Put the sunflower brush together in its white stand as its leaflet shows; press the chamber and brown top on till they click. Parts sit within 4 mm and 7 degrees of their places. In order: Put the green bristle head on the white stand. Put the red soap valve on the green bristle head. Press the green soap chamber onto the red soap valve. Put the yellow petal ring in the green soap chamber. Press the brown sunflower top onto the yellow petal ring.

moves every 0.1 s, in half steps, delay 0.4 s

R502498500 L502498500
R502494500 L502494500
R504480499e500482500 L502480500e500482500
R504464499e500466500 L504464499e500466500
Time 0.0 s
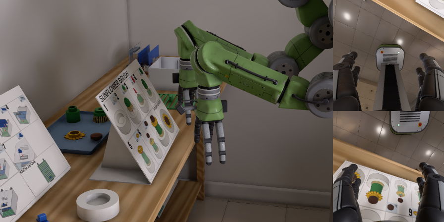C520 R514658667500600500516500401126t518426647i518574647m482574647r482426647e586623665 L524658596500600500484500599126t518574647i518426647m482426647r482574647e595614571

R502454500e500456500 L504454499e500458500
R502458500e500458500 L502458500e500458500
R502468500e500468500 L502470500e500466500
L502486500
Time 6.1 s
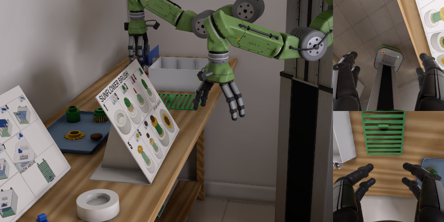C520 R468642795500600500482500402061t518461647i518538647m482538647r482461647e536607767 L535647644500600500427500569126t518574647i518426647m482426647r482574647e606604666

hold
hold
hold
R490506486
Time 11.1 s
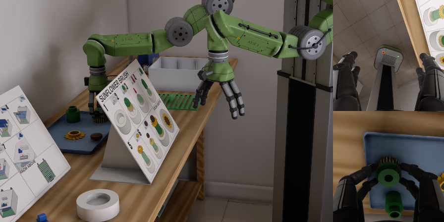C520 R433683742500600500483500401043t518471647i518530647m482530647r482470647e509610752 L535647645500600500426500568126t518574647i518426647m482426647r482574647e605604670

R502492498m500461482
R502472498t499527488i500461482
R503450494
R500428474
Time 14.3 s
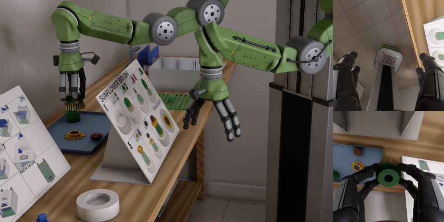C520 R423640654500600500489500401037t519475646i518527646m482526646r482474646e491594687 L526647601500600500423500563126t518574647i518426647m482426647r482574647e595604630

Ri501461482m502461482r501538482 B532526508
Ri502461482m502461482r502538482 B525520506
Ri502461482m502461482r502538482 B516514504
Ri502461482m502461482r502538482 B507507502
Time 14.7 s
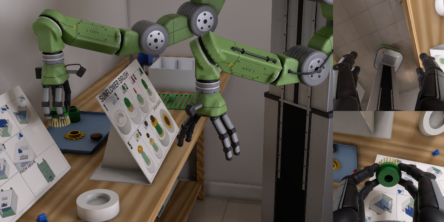C520 R417640622500600500492500400037t519475646i518527646m482526646r482474646e484594658 L521647572500600500421500561126t518574647i518426647m482426647r482574647e590604604

Ri502461482m502461482r502538482
Ri502461482m502461482r502538482
Ri502461482m502461482r502538482
Ri502461482m502461482r502538482
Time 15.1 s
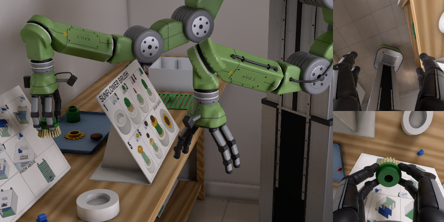C520 R414640604500600500494500400037t519475646i518527646m482526646r482474646e481594642 L519647556500600500419500559126t518574647i518426647m482426647r482574647e588604590

Ri502461482m502461482r502538482
Ri502461482m502461482r502538482
Ri502461482m502461482r502538482
Ri502461482m502461482r502538482
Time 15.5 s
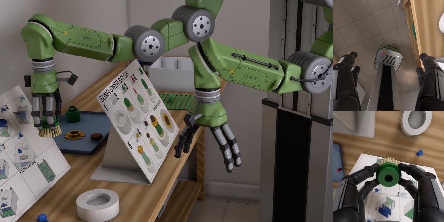C520 R415639605500600500494500400037t519475646i518527646m482526646r482474646e481594641 L520647557500600500419500559126t518574647i518426647m482426647r482574647e588604589

Ri502461482m502461482r502538482
Rt498527489i502461482m502461482r502538482
R513504491i502461482m502461482r502538482
R528514477i502461482m502461482r502538482
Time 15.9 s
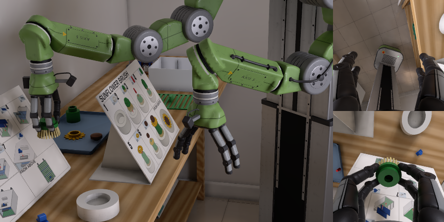C520 R414640604500600500494500400037t519475646i518527646m482526646r482474646e480594641 L519647556500600500419500559126t518574647i518426647m482426647r482574647e587604589

R547526459t499526489i502462482m502462482r502537482
R561536447t499520493i502470489m502471489r502529489
R569544441t499518494i502472490m502473490r502527490
R570548443i503472490m503472490r503527490
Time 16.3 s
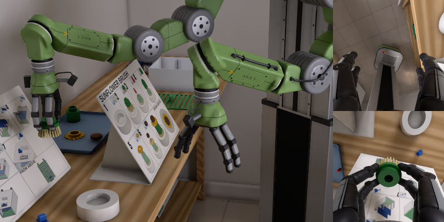C520 R415640604500600500494500400037t519475646i518527646m482527646r482474646e481595641 L520647557500600500419500559126t518574647i518426647m482426647r482574647e587604589

R568552445i503472490m503472490r503527490
R564556446t499519493i503472490m503472490r503527489
R561560447t499520493i503471489m503471489r503528489
R561562449t499523491i503467486m503467486r502532486
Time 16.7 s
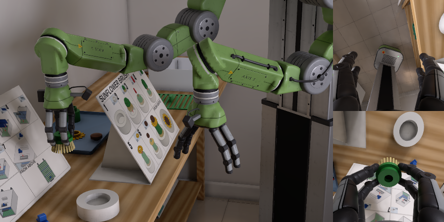C520 R427648593500600500494500400037t519474646i518527646m482527646r482474646e489601638 L520647556500600500419500559126t518574647i518426647m482426647r482574647e587604589

R549556460t499526489i502463483m502463483r502536483
R534546475t499527488i502461481m502461481r502538481
R518526487i502461481m502461481r502538481
R507510496i502461482m502461482r502538482
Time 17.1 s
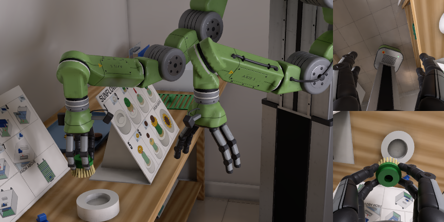C520 R441660581500600501494501400037t519474646i518527646m482527646r482474646e496608634 L520647556500600500419500559126t518574647i518426647m482426647r482574647e587604589

Rt499526489i502461482m502462482r502537482
R501498504t499519493i503470489m503470489r503528489
Rt499518494i503472490m503472490r503527490
R501502502i503472490m503472490r503527490
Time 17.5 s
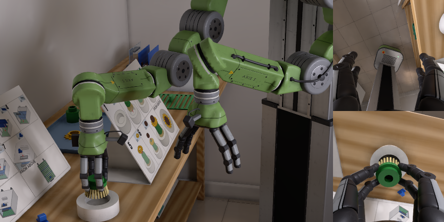C520 R449671574500600501494501400037t519475646i518527646m482527646r482474646e500611632 L520647556500600500419500559126t518574647i518426647m482426647r482574647e587604589

R501508502i503471490m503472490r503527490
R501512502i503471489m503472489r503527489
R501512502i503471489m503472489r503527489
R499512502i503471489m503472489r503527489
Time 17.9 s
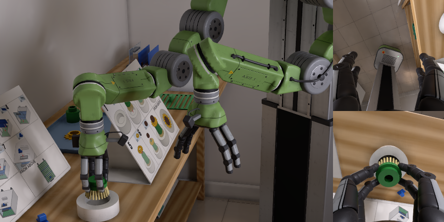C520 R449671574500600500494500400037t519474646i518527646m482527646r482474646e501611632 L520647556500600500419500559126t518574647i518426647m482426647r482574647e587604589

R501514502i503472489m503472489r503527489
R501512502i503472489m503472489r503527489
Ri503472489m503472489r503527489
Ri503472489m503472489r503527489
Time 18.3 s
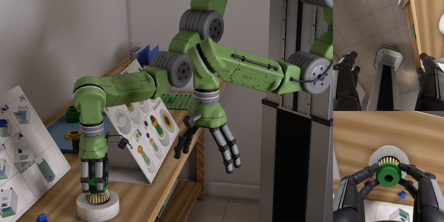C520 R449674574500600500494500400037t519474646i518527646m482527646r482474646e501611632 L520647556500600500419500559126t518574647i518426647m482426647r482574647e587604589

Ri503472489m503472489r503527489
Ri503472489m503472489r503527489
R502504501i503472489m503472489r503527489
R502514501t499517494i503474491m503475491r503525491
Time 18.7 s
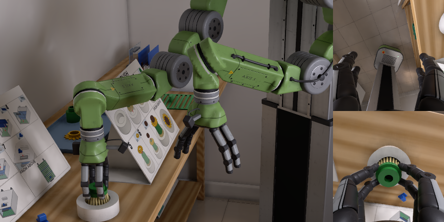C520 R449676575500600500494500400037t519474646i518527646m482527646r482474646e500612632 L520647556500600500419500559126t518574647i518426647m482426647r482574647e587604589

R502512501t499508498i501488497m501488497r501512497
R502504501t500499500i500500501m500500501r500500501
Rt500499500i500501500m500501500r500499500
Rt500499500i500501500m500501500r500499500
Rt500499499i500502499m500502499r500499499
Rt500497500i500503500m500503500r500497500
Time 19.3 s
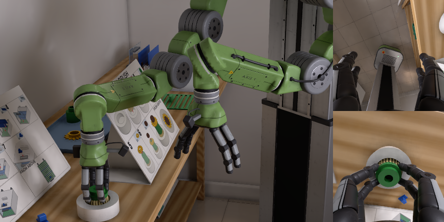C520 R449678574500600500494500400038t519474646i518527646m482527646r482473646e500612632 L520647556500600500419500559126t518574647i518426647m482426647r482574647e587604589

Rt500494500i500506500m500506500r500495500
Ri500504500r500495500
Rm500503500r500497500
Ri500501500
R501484502
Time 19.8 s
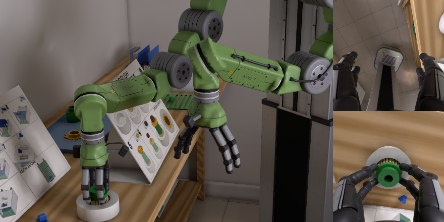C520 R449678574500600500494500400046t519470646i518531646m482531646r482469646e500612632 L520647556500600500419500559126t518574647i518426647m482426647r482574647e587604589

R501466502
R498446506500498500500
R494430513500494500500i500499500m500499500r500501500
R483422530500486500500t499506500i500494500m500494500r500506500
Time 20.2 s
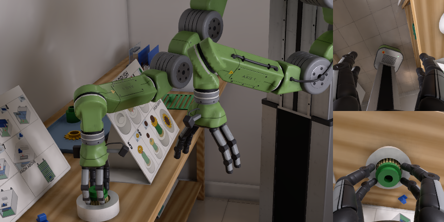C520 R449678574500600500494500400053t519465646i518534646m482534646r482466646e500612632 L520647556500600500419500559126t518574647i518426647m482426647r482574647e587604589

R470422552501476498500t499511500i500488500m500488500r500512500
R460426566501472498500t500511500i500489500m500488500r500511500
R457430571502470501500t500503500i500494499m500494499r500506499
R456434575502470499500i500500501m500500501r500500501
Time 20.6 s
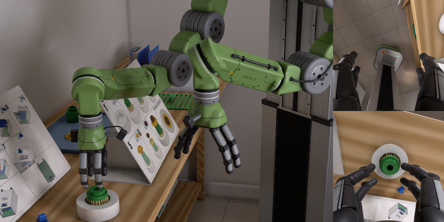C520 R448666576499600499498499400053t519466646i518534646m482534646r482466646e500611633 L520647556500600500419500559126t518574647i518426647m482426647r482574647e587604589

R457438577502470499500t500501500i500499500m500499500r500501500
R460442580502470501500t500512497i500484495m500483495r500517495
R461446585502470501500t500499501i500499500m500499500r500501500
R461454591502470499500t500499501i500501501m500501501r500499501
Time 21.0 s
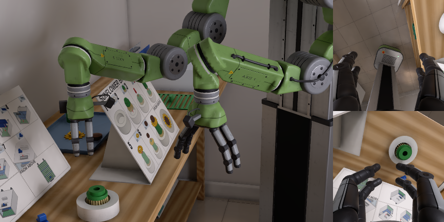C520 R439650590499600499518499402032t518475646i518523646m482523646r482477646e497607638 L520647556500600500419500559126t518574647i518426647m482426647r482574647e587604589

R464460596502470499500t500497501m500507502
R467470599502470501500t500501500
R469478599502470501500r500499500
R471484602502472501500
